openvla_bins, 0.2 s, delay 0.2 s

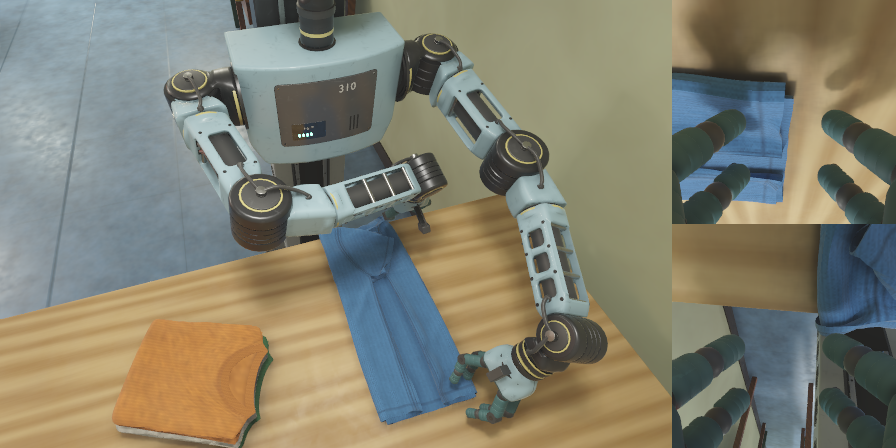R 156 -45 897, -2 19 98, -95 31 -8, 43, tips 18 -30 131, 19 30 131, -19 30 131, -19 -30 131. L 245 307 679, -42 64 64, 30 77 -57, 42, tips 19 29 131, 19 -30 131, -19 -29 131, -19 29 131. Base. Camera 1567, 1 -60 -80

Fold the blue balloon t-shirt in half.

128 128 128 128 128 128 100 128 128 128 128 128 128 128 128 128 128 128 128 128 131 132 128 128 128 89 128 125 128 128 131 128 128 131 128 128 125 128 128 128 128
